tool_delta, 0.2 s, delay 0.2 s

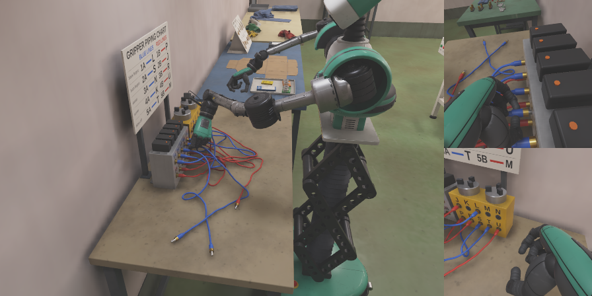R 76 637 1544, -9 87 -49, -99 -1 16, 13, tips 17 27 106, 17 67 107, 6 44 74, -10 40 66, -22 39 60. L -135 713 1164, -47 88 4, -9 -9 99, 0, tips 11 -36 106, 19 -57 109, 6 -44 64, -11 -43 56, -22 -42 52. Base. Camera 818, 0 53 85, 100 0 0

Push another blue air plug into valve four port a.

R500500500t500499501i499500500m500500500r500500500l501500499 L494499500493507514509t508507501i498492498m500501507r501503510l501502507
